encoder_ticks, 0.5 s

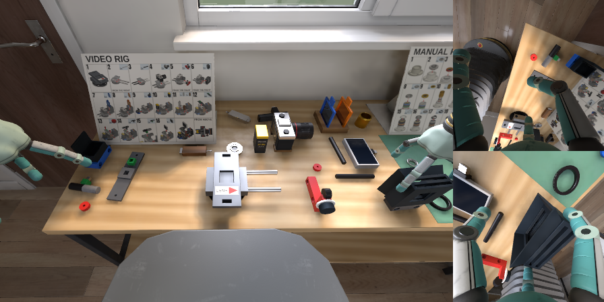R joints 100 76 -106 94 -121 107 -21, 409 -512 103, -8 -1 -100, -99 -8 8, 130, tips 0 -76 148, 62 35 150, -63 35 150. L joints 117 79 -107 123 -120 117 55, 356 398 191, 0 0 -100, 64 77 0, 120, tips 0 6 145, 86 -49 137, -86 -49 138. Torso joints 295. Base. Head -1 49. Camera 101 -1 566, 65 -1 -76, -2 -100 0
3188,2916,838,3120,672,3261,1806,130,0,-76,148,62,35,150,-63,35,150,3381,2942,834,3449,684,3382,2672,120,0,6,145,86,-49,137,-86,-49,138,295,0,0,2048,2036,2608

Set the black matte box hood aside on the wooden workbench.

3186,2916,837,3120,673,3258,1807,142,0,-81,147,74,43,145,-76,44,143,3381,2942,834,3449,684,3383,2672,120,0,6,145,87,-50,137,-86,-49,138,295,0,0,2048,2037,2608
